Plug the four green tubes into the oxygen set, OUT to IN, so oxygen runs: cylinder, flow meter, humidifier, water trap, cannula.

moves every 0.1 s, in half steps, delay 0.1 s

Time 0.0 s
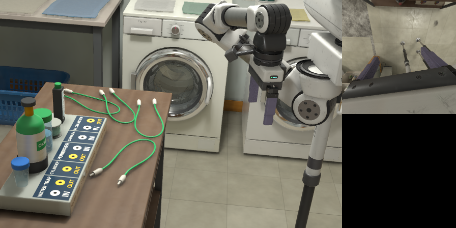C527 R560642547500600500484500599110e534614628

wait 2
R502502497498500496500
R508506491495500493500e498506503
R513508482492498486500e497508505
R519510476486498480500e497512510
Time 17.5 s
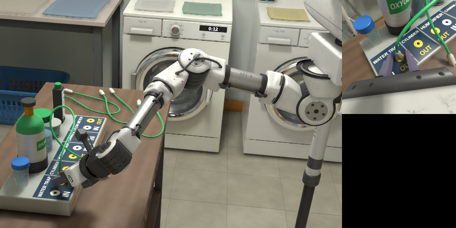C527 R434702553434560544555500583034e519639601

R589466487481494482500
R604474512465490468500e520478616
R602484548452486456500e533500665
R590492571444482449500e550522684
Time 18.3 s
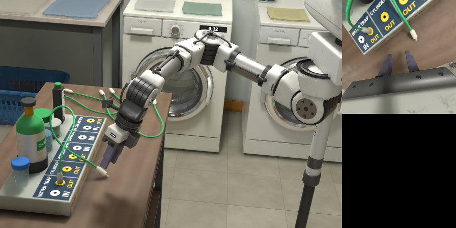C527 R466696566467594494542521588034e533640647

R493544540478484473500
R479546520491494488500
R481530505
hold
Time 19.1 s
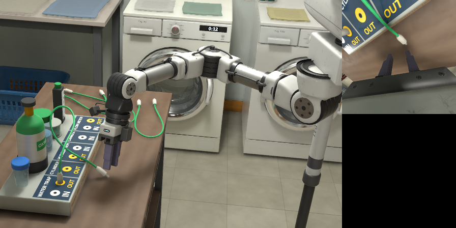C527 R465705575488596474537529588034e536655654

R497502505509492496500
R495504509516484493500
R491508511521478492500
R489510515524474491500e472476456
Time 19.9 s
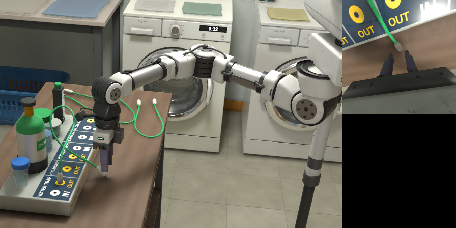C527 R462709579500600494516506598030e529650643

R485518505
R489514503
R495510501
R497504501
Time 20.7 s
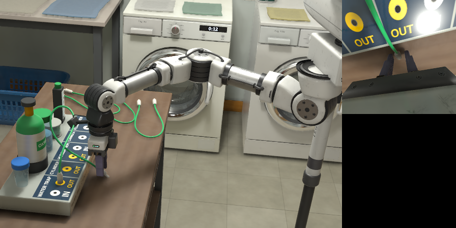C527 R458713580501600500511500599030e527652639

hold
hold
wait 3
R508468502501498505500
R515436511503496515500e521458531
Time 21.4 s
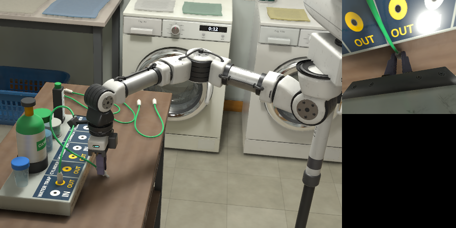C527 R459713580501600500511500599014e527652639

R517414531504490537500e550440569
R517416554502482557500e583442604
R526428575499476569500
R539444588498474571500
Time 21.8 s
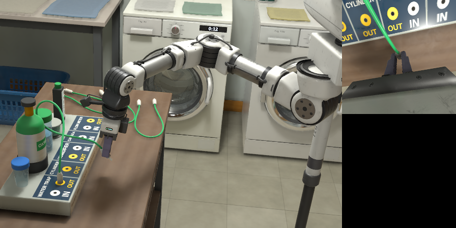C527 R462698586477597501504500600014e536642652

R557462593497476565500
R555474592494478557500e666538613
R499484581494482543500e613546568
R432488565495486532500e546546529
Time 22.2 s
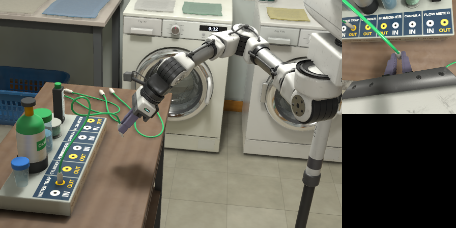C527 R471689605436577492488500599014e567644678

R386494545498490520500e478534494
R377494528499492513500e449524480
R387502515498496508500e437520470
R405512507498498508500e443520471
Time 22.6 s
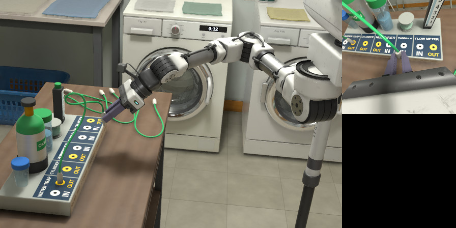C527 R453687615425565485479499598014e568651680

R438532503
R468542500
R489536498500500500500
hold
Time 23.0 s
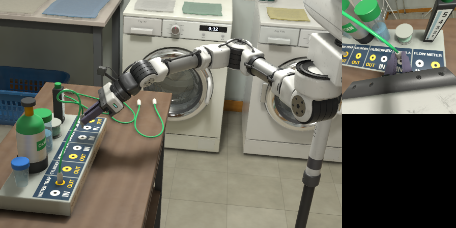C527 R439692616423562483478499598014e560656676

hold
R500500500
hold
hold
R501506498
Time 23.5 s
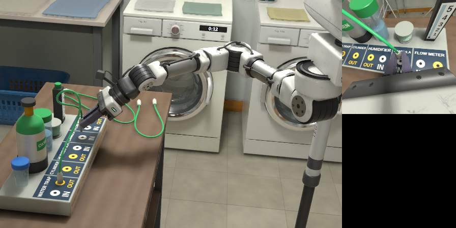C527 R439694616423562483478499598014e560657675

R502512497
R502518497
R501518498
R501516498
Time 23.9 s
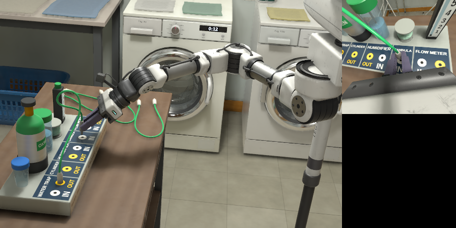C527 R439696615423562483478499598014e560658675

R500514500
R500514500
R500512500
hold
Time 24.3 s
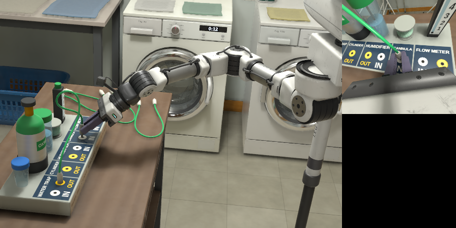C527 R439698615423562483478499598014e560661675

R498508499
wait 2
R498512499
R498520499499500497500
R498526499e498500499
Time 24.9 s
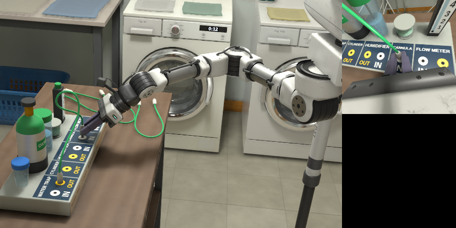C527 R439699615423562483478499598014e560661675

R498530499500500496500e497498498
R498534499501500494500e495502497
R498538499501500491500e492510493
R498538499
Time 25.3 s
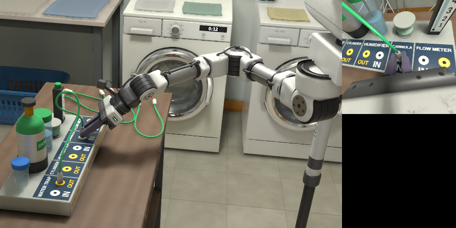C527 R439701615423561483478499598014e560661675

hold
R498524499
R498514499500500496500
R498506499501500498500
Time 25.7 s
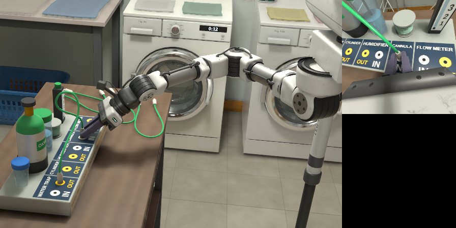C527 R439702615423562483478500598014e560662675

R498498499500500500500
R498496499
hold
hold
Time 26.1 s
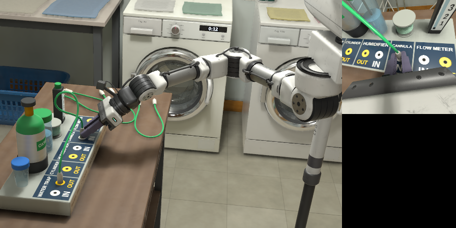C527 R439702615424562483478500598014e560662675

R498498499499500502520
hold
hold
hold
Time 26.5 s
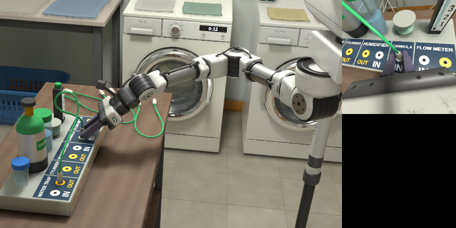C527 R439702615424562483478500598029e560662675

hold
hold
hold
R527488509501498498500
R554474522502494492500
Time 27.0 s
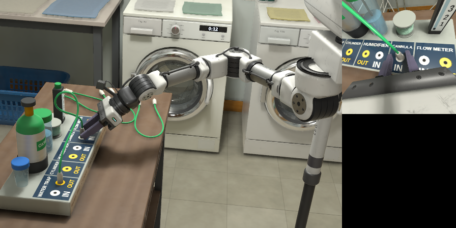C527 R439702615423562483478500598034e560662675

R577468547508482479500
R583476567511470465500
R574482587517458455500
R564488597523452449500
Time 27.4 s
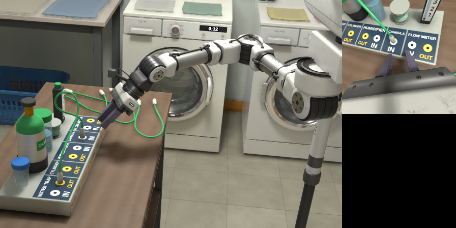C527 R455696626438575477464499593034e570652681

R552490602530448445500
R544490607535446448500
R539490608540446452500e448454465
R537492612545446455500e447448460
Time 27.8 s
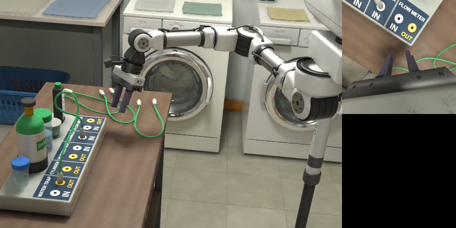C527 R465694647476595480433499574034e568644679

R532494611550446458500e450454459
R531496613554446462500e460462465
R529500612558448469500e479468476
R528504614559448474500e496468486
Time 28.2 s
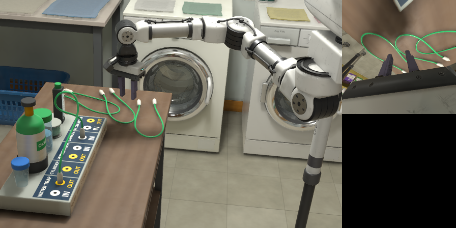C527 R471694669505599512410499544034e559635672

R526508610559448481500e515466497
R525512605559450486500e528472507
R523524588551458493500e532490516
R516536567540466495500e532520525
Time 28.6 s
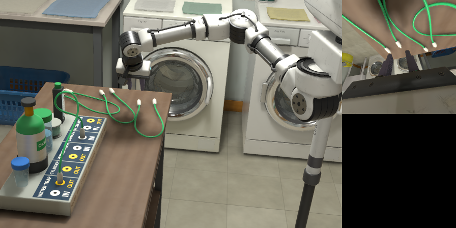C527 R476696690505585552400500510034e561629671

R510546543524478498500e521534524
R505548524513488501500
R501530510
R501512503
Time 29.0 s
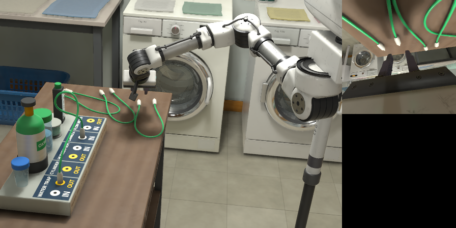C527 R478705698497576565400500496034e565634675

hold
hold
R499514502497498498496
R497528505494496499500
R497536505492496498500
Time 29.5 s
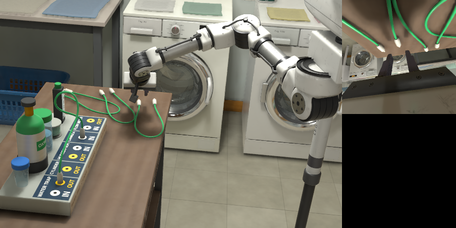C527 R478706699497576565400500495034e566635676

R498534503494496499500
R499530502
R500526500
R500520500
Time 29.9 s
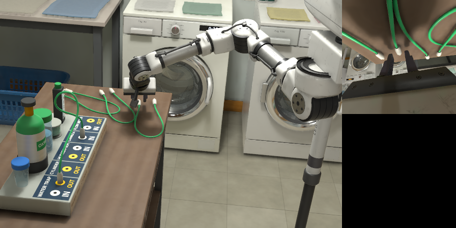C527 R478713699496579562400501493030e566640677

R498514499
R500508500
hold
hold
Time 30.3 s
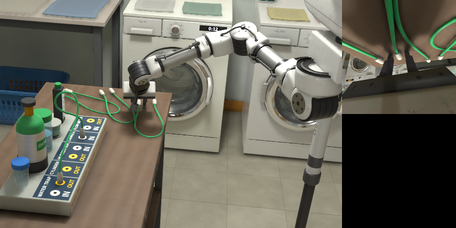C527 R478716699496579562400501493030e565642677

R500502500500500500470
hold
hold
hold
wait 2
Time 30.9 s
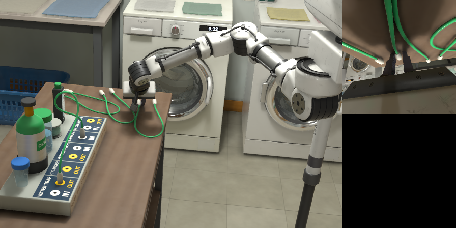C527 R477716699496578562400500493015e565642677

hold
hold
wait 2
R502470497498500499500e504478498
R502436492e507460495
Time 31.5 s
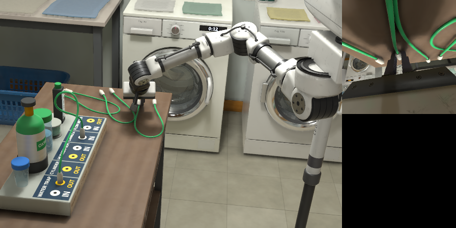C527 R478716699496579562400500493014e565642677

R499402474493502500500e508446491
R496396451488508500500e500448484
R484400424482514499500e478456473
R475414404479522500500e458468464
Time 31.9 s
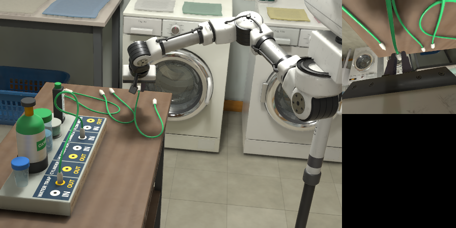C527 R477697692498582557400500496014e567632675

R469430391477530500500e442482457
R465444385476536502500e435492453
R463456377473540503500e434500450
R464464372471544506500e438508452
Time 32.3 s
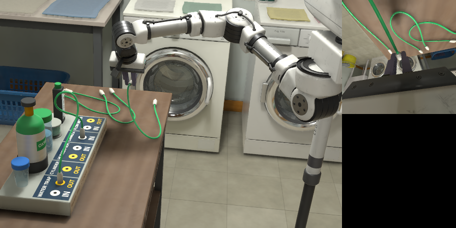C527 R471683670508591542402500517014e556628667

R464476368466546510500e450512459
R467486367463548516500e463514472
R469494366462550522500e479518488
R471500367462552526500e495516501
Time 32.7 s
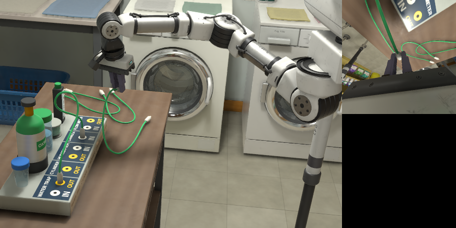C527 R464678643510598516412501548014e546629659

R470504369460552532500e507520516
R469504371459554539500e517520526
R466504376460554544500
R464504384465556549500
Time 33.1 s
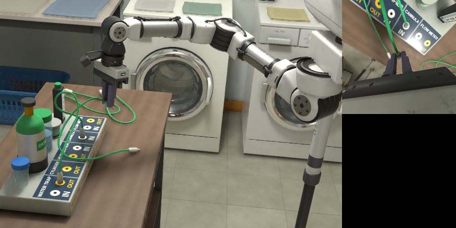C527 R458679616487599488436501577014e546633660

R456506393470556555500
R452508405476558558500e509498508
R445514419481558556500e491486488
R442520436487556555500
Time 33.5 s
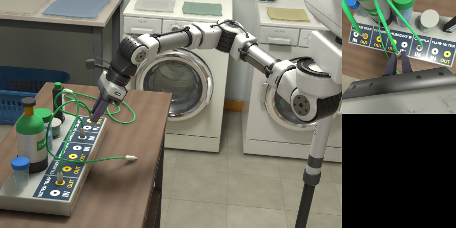C527 R449680595447584484472501596014e549635664

R442532457493550547500
R448542474498542538500
R465550489499528525500
R481550496501514514500e479536485
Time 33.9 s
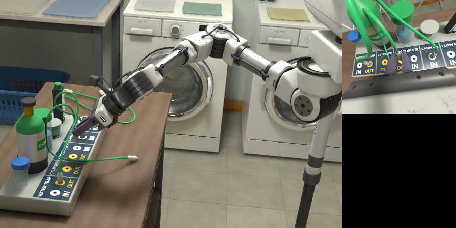C527 R438687587423564503505502600014e541637657

R493534500500506507500e491520495
hold
hold
hold
